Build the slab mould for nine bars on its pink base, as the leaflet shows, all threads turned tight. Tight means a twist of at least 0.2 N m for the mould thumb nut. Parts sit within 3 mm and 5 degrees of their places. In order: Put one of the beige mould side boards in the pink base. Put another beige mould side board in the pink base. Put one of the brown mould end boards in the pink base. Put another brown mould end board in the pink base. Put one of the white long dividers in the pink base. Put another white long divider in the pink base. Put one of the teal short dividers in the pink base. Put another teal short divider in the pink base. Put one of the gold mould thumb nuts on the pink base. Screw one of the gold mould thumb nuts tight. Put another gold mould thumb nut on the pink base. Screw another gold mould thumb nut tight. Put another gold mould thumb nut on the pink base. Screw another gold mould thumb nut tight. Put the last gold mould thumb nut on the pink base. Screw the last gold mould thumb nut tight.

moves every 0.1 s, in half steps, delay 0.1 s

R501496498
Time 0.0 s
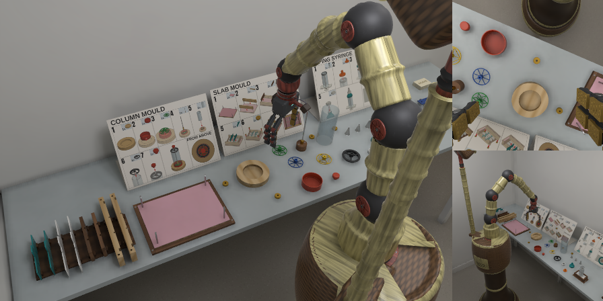C544 R553758537500600499436500423132e581615468

B502503500
B506510500
B512521500
R492498494 B518532500
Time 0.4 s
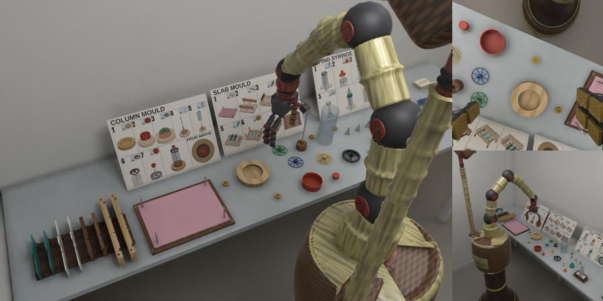C544 R551758537500600499436499423132e579615467

B523542500
B527550500
B531556500
B534560500
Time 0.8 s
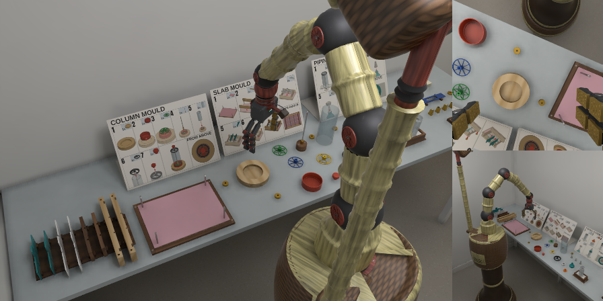C544 R531758529501600499436500423132e562615460

B535562500
B534561500
B533559500
B530554501
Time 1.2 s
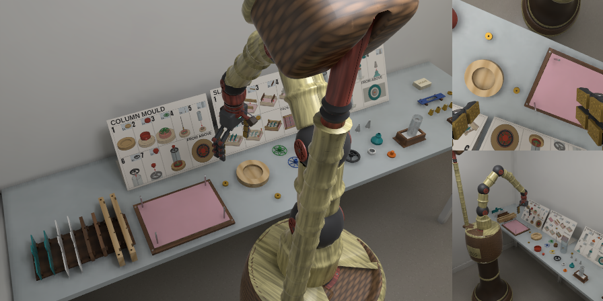C544 R505758519501600499436500423132e537615451

B527547501
B522538500
B516529500
B510518500
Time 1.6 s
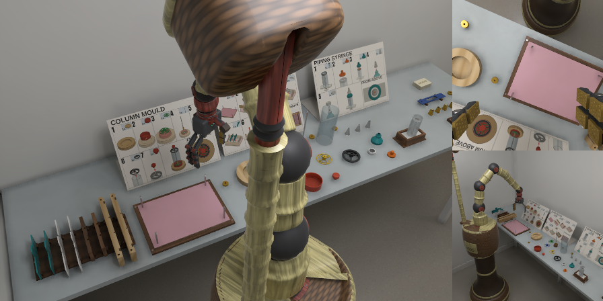C544 R485758511501600500436500423132e516615443

hold
hold
hold
hold
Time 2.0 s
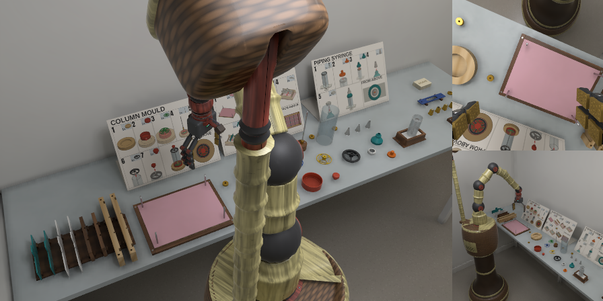C544 R483758511500600499436500423132e511615441

hold
hold
hold
hold
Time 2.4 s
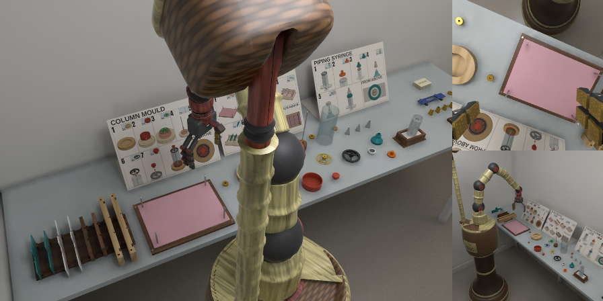C544 R483758511501600499436500423132e511615441

hold
R481506490500502500460
R457518481500502500460
R425532468500508500460
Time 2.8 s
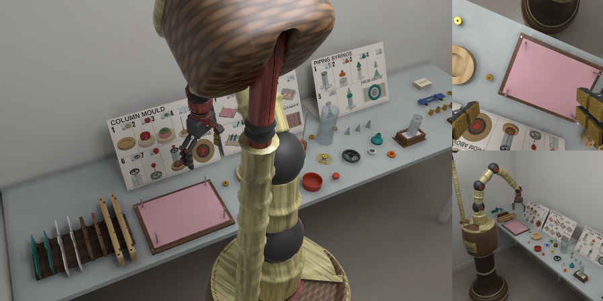C544 R481759510500600499435500424132e511615441

R406540460500514500500
R391546454500518502500
R386548453500518502460
R384548451500520502460
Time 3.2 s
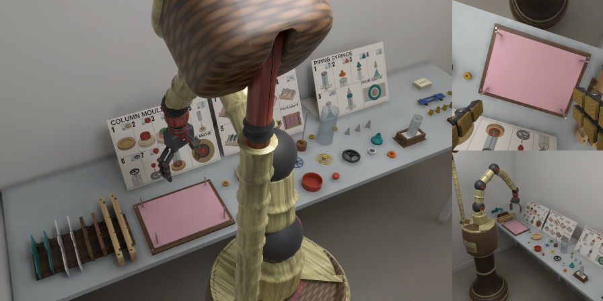C544 R461768503501600499428500430121e500620443

R384550451500520502460
R384552451501520504460
R384552453501520504460
R384552453501522504460
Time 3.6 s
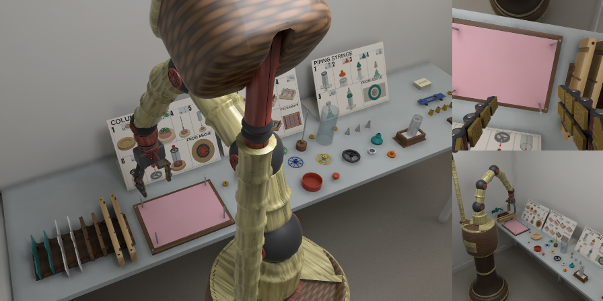C544 R438779493502600500419501441085e485628444

R387554455499522504460
R393560457499520504460
R407564462499516502500
R432560473500512502500
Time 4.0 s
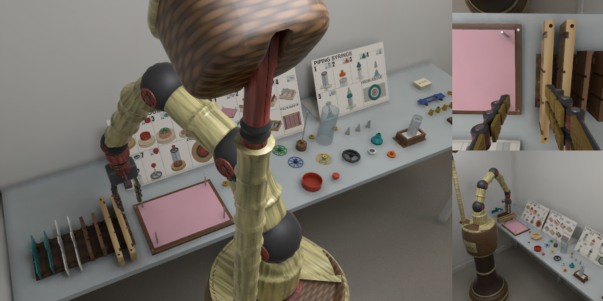C544 R415791485501600500411501454049e469638443

R459552483
R484530493
hold
hold
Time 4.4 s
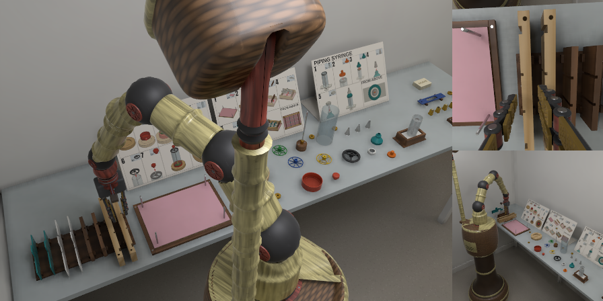C544 R407800482501600500410501457032e460648443

hold
hold
hold
hold
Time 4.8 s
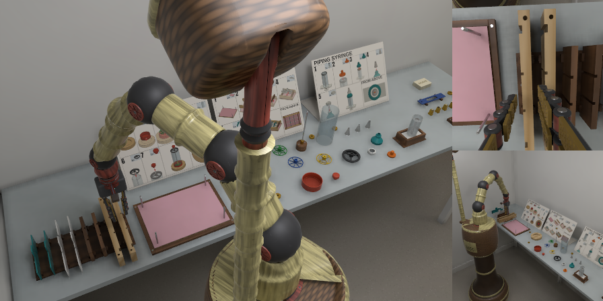C544 R407800482501600500410501457032e460648443

R504494501
hold
hold
hold
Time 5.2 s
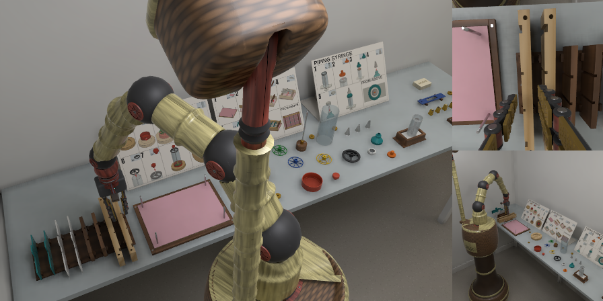C544 R407800482501600500410500457032e460648443

hold
R500516502
R501538504
R501558506500502500500
R501560506500502502500
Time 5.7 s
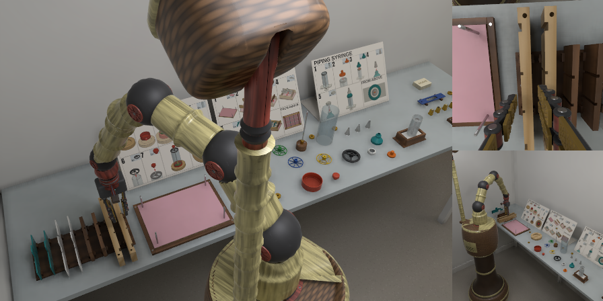C544 R407803482501600500410501457032e459651444

R503556503
R504544499
R502522500
hold
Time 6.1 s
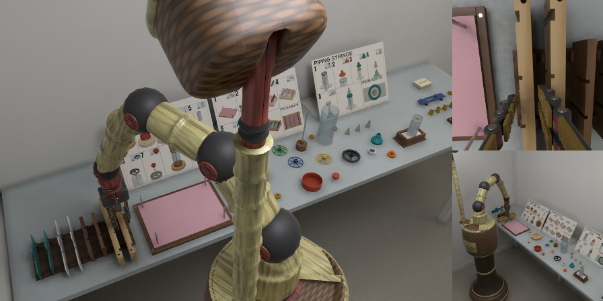C544 R407815483500600500409500458032e455659447

hold
hold
hold
R502498501500500500468
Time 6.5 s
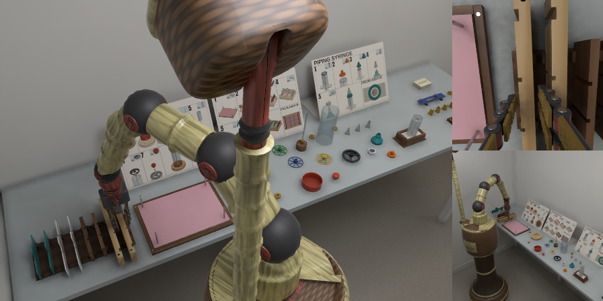C544 R407816483500600500409500458032e455660447

hold
hold
hold
hold
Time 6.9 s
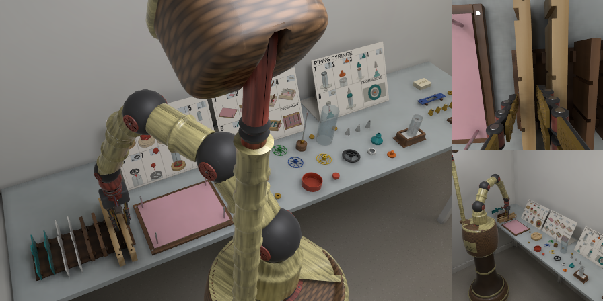C544 R407817483500600500409500458024e455660448

hold
hold
hold
hold
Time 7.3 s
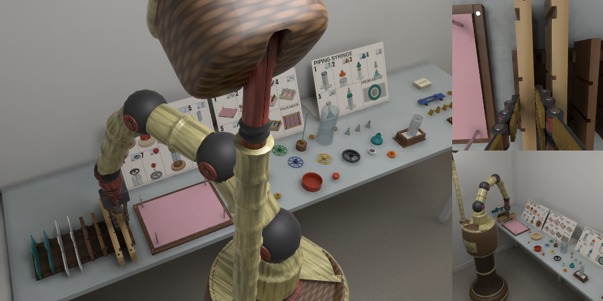C544 R407817483500600500409500458019e455660448

hold
R502484500
R502462500
R502428501
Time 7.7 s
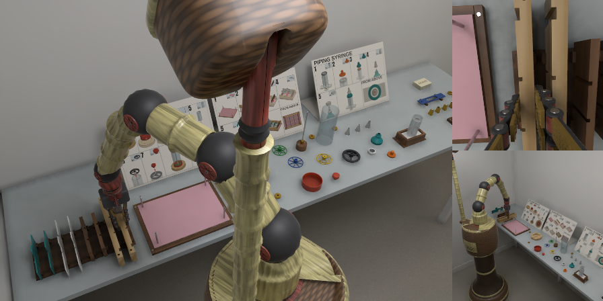C544 R407815483500600500409500458019e455660447

R504396501
R515386501500492500500
R537394500500476500500
R564426499498458499500
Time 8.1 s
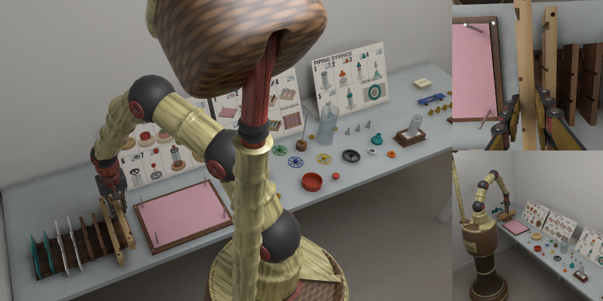C544 R408797483500600500411500454019e461647443

R582462499498442499500
R594490498500434498500
R597498500501432498500
R597496500501432498500
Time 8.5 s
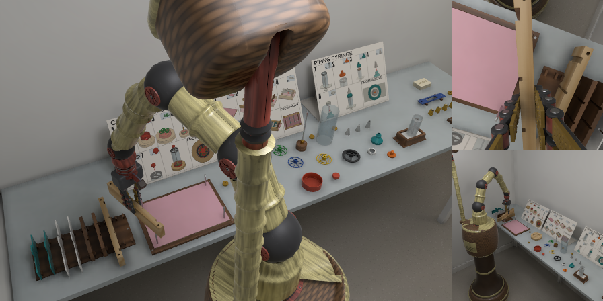C544 R424790483499600500436500423019e472637442

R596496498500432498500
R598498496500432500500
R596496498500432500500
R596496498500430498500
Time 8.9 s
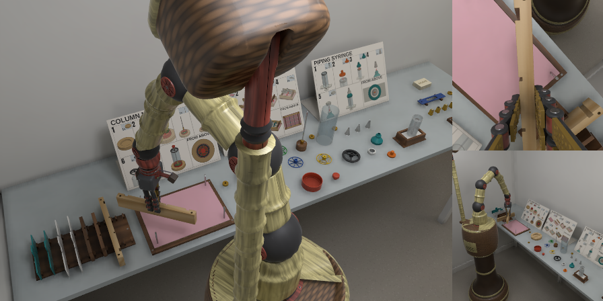C544 R443790482499600500479500402019e481632442

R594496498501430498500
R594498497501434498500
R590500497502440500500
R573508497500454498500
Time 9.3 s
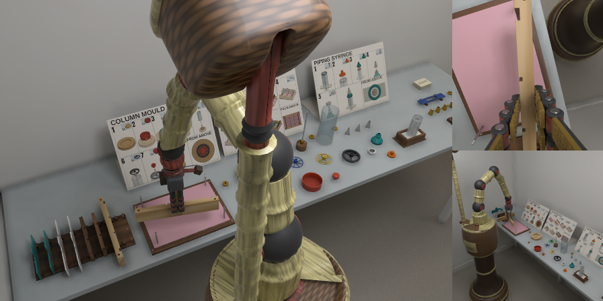C544 R462790482500600500526500403019e491628443

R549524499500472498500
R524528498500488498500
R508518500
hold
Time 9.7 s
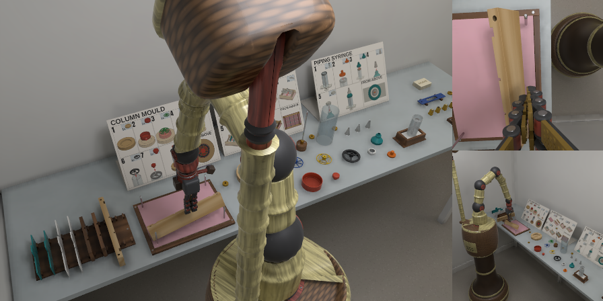C544 R471795482500600499542499409000e495629446

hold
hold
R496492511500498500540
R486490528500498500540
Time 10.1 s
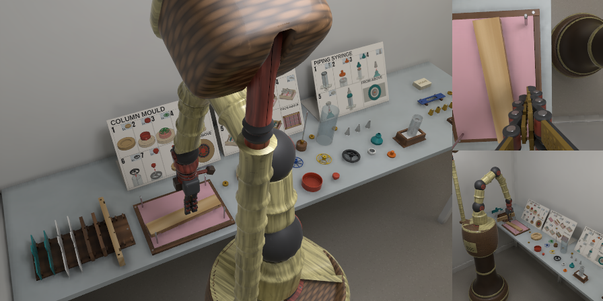C544 R471795481500600499542499409000e494630447

R473498550500494500540
R465516562500492500540
R470544554502490500540
R480562538502492501540
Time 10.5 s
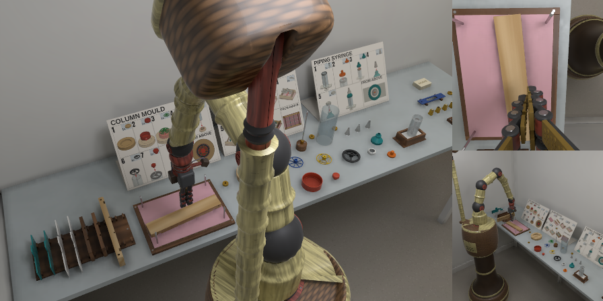C544 R465797492500600499546499411003e492633451

R492560516502494501540
R497544505502496501540
R501522498502498501540
R503506495502500501536
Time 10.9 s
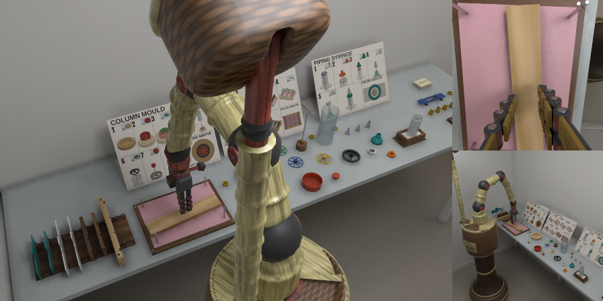C544 R463809496500600500550499413041e487644459

hold
R501496498500500500500
hold
hold
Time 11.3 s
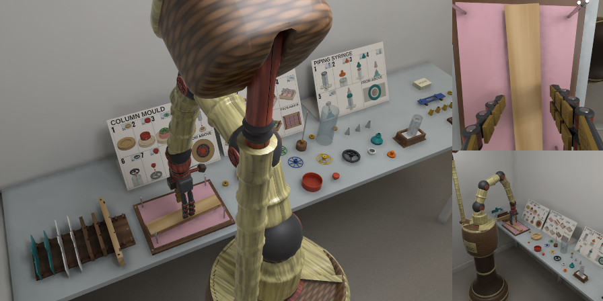C544 R463808495500600500550500413068e487644459

R500512500
R502528500
R501540498
R502540500
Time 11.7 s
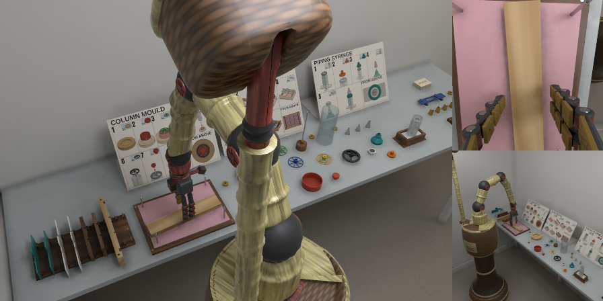C544 R463812496500600500550500413068e486646460

R502534500
R501528498
R501514498
hold
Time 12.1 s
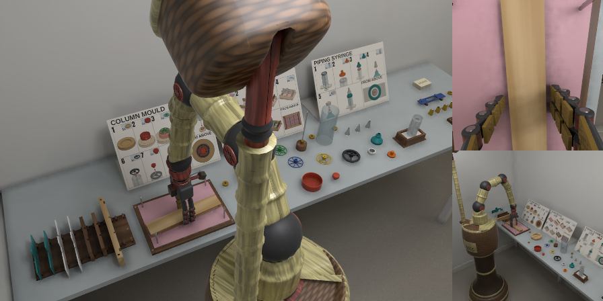C544 R463820496500600500550500413068e484653464

hold
hold
hold
hold
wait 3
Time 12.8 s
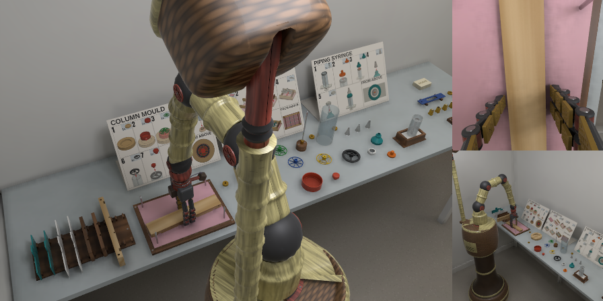C544 R463820496500600500550500413068e484653464

R501496496500500500477
hold
hold
hold
hold
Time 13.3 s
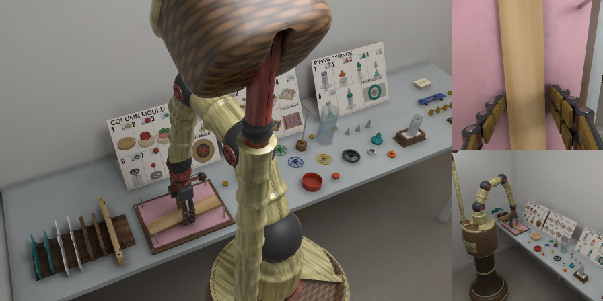C544 R463820495500600500550500413067e484653463

hold
hold
hold
hold
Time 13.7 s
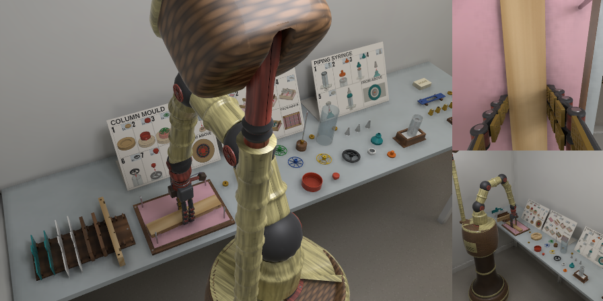C544 R463820496500600500550500413054e484652463

hold
R500492498
R500478500
R500460500
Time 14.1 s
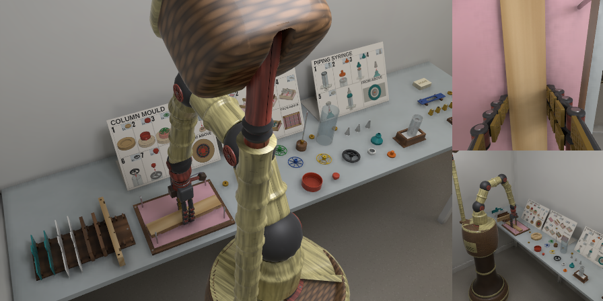C544 R463819496500600500550500413054e484652463

R502440500
R501430498
R501426498
R500430498
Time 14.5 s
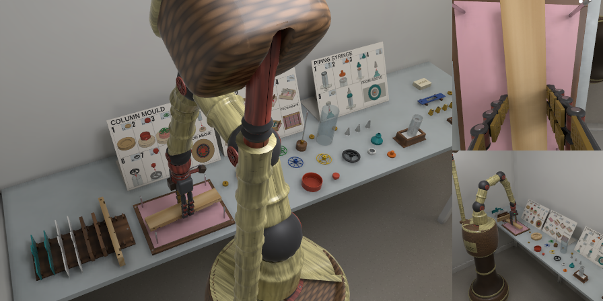C544 R463806496500600500550500413054e488642458

R500436498
R500452500
R501476498
R501492498
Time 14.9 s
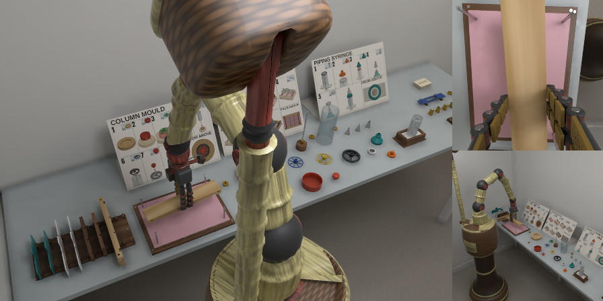C544 R463797495500600500550500413054e491636453

hold
hold
R483496488500508500500
R463496476500520500500
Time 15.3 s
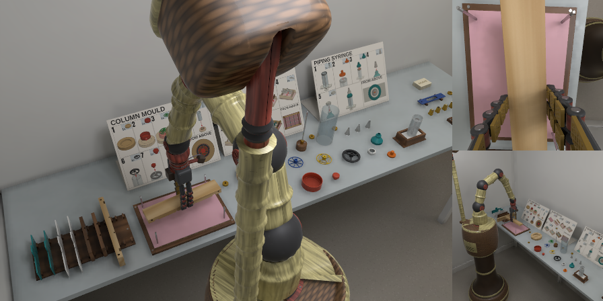C544 R463797495500600500550500413054e491636454

R450496469502538500500
R449496467500556502500
R451496466500566502500
R453498468499568502500
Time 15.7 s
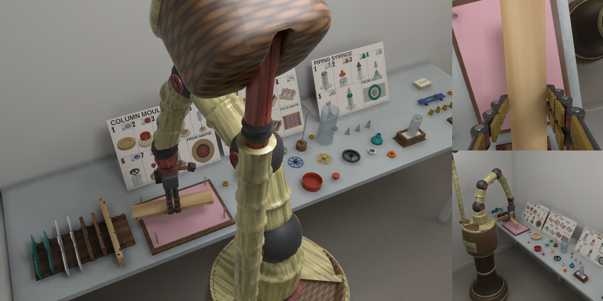C544 R453797490500600501521501402054e485636450

R454498470498568500500
R456496471498570500500
R455496474500570502500
R456496471500570502500
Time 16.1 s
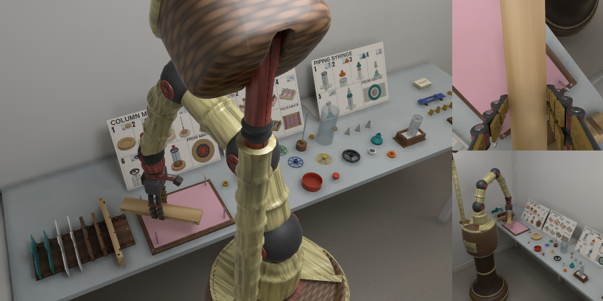C544 R443798484501600500473500404054e480637447

R456496469499570502500
R456496471499570502500
R456498471498568500500
R456498471500568500500
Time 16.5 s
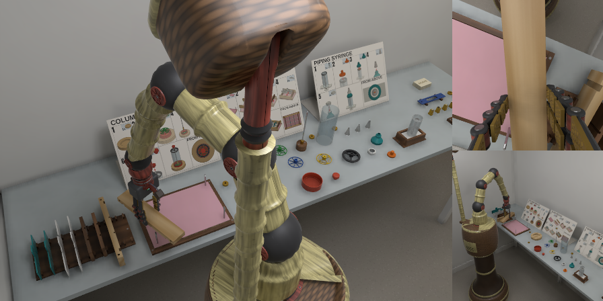C544 R434798478500600500431501428054e475638443

R454496472500570500500
R456496471500570502500
R456496471499570502500
R457496473499568502500
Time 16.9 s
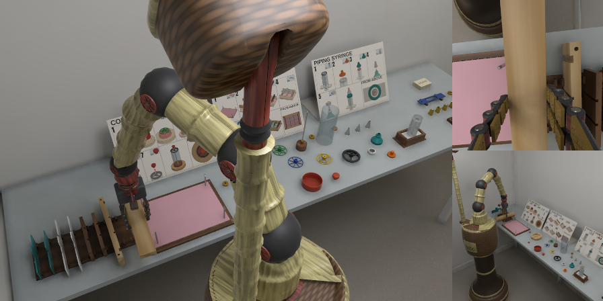C544 R424798473501600501405501469054e469639439

R457496473499568502500
R455496474500570502500
R456496471500570500500
R456496471500570500500
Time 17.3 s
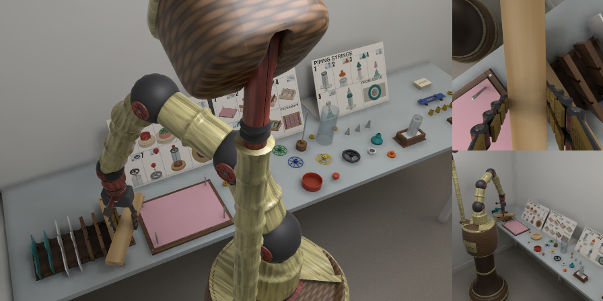C544 R415798467501600500401501517054e464641436

R457496473500568502500
R457496473499568502500
R457496473499570502500
R454496472498570500500
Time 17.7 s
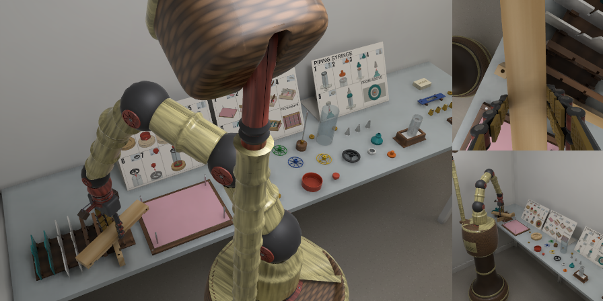C544 R405798461501600500421501561054e459643432

R449496467500566500500
R446500463500556500500
R450520469500536502500
R463544476499516502500
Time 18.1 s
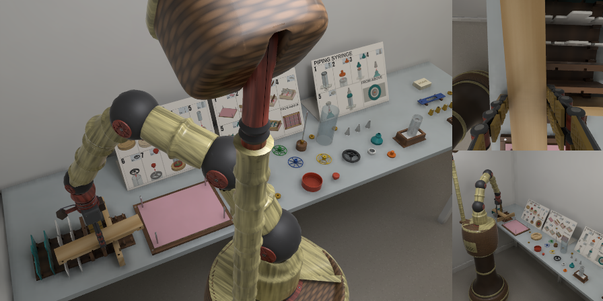C544 R394799455502600500454501589054e454646428

R483550488
R495540497
R504518501500500502500
R506504501
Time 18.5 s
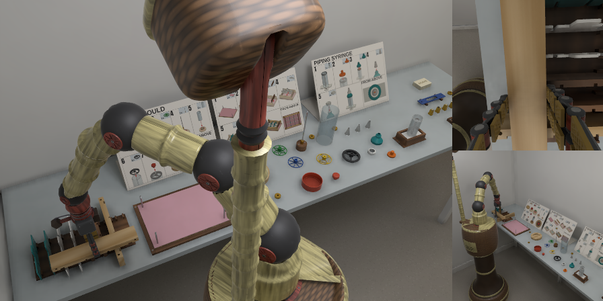C544 R390809453501600499457501590054e448654428

hold
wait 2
R502498500500500500513
hold
hold
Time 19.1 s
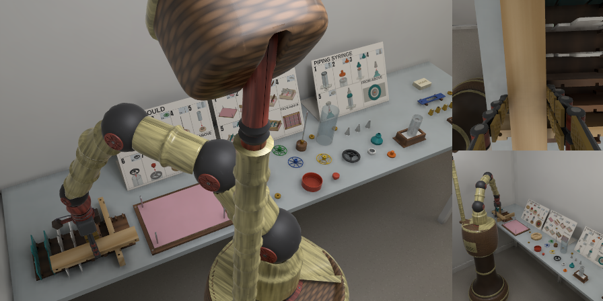C544 R390809453501600500457501590054e448655428

hold
hold
hold
hold
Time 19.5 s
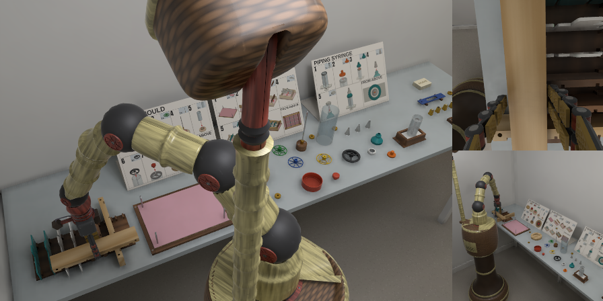C544 R390809453501600500457501590066e448655428

hold
R504486501
R502468501
R502450501
R502440500
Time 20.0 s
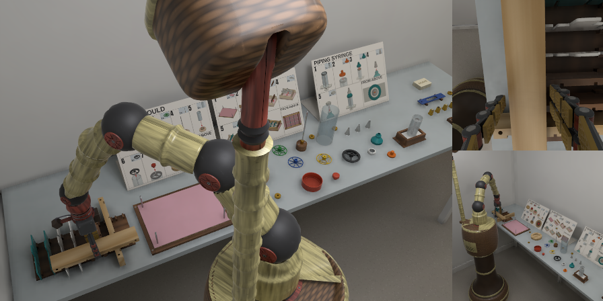C544 R390806453501600500457501590067e450651427

R504450499
R504472499
hold
hold
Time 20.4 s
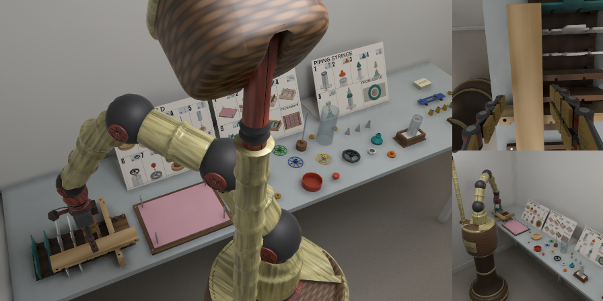C544 R391798452501600500457500590067e452647426

hold
hold
R504494499
R506494501
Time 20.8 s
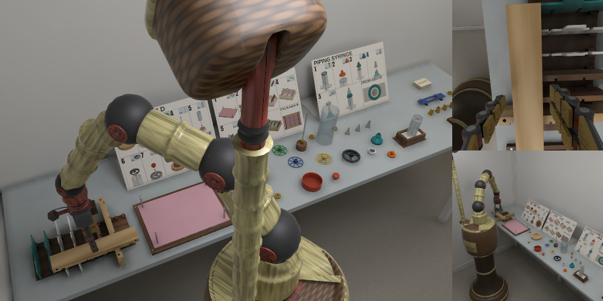C544 R390798453501600500457501590067e452647426

R506494501
hold
hold
hold
